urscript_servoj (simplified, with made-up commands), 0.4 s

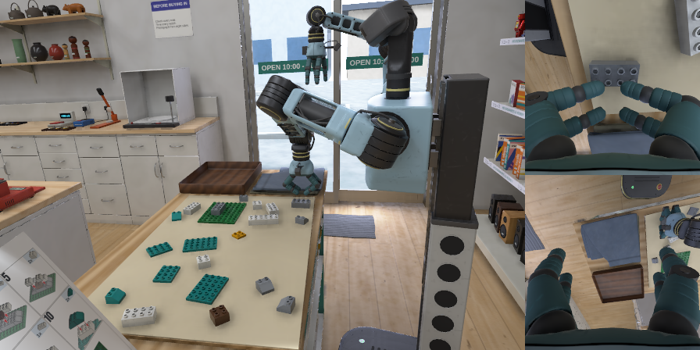R joints 2 140 27 92 -36 107 113, 359 -311 426, 0 0 -100, 0 100 0, 112, tips 19 -66 131, 19 66 131, -19 66 131, -19 -66 131. L joints 114 -3 -119 99 -67 59 97, 353 -72 47, 0 0 -100, 99 14 0, 15, tips 19 16 109, 19 -16 109, -19 -16 109, -19 16 109. Torso joints 650. Base. Camera 0 1060 518, 39 -87 -31, -92 -39 -6
right: servoj([0.0314, 2.4392, 0.4710, 1.6050, -0.6273, 1.8696, 1.9661])
right: rq_move(0)
right: set_thumb([0.019, -0.066, 0.131])
right: set_index([0.019, 0.066, 0.131])
right: set_middle([-0.019, 0.066, 0.131])
right: set_ring([-0.019, -0.066, 0.131])
left: servoj([1.9921, -0.0579, -2.0730, 1.7302, -1.1742, 1.0218, 1.7016])
left: rq_move(220)
left: set_thumb([0.019, 0.016, 0.109])
left: set_index([0.019, -0.016, 0.109])
left: set_middle([-0.019, -0.016, 0.109])
left: set_ring([-0.019, 0.016, 0.109])
set_torso([0.650])
set_base([0.000, 0.000, 0.0000])

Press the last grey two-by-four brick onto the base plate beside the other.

left: servoj([1.9676, -0.0754, -2.0951, 1.7138, -1.1921, 1.0019, 1.7051])
left: rq_move(219)
left: set_thumb([0.019, 0.016, 0.110])
